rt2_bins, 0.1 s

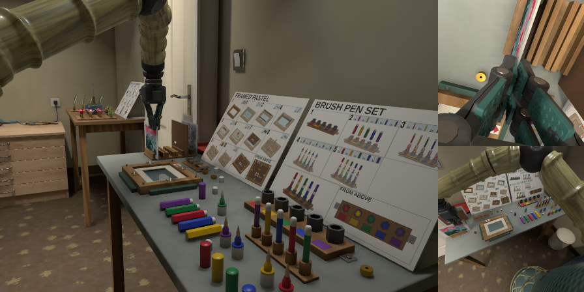R 753 259 937, 0 0 -100, 98 -18 0, 1. Camera 161 -872 1124, 61 76 -21, 78 -62 2

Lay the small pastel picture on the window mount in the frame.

0 127 128 137 128 128 128 255
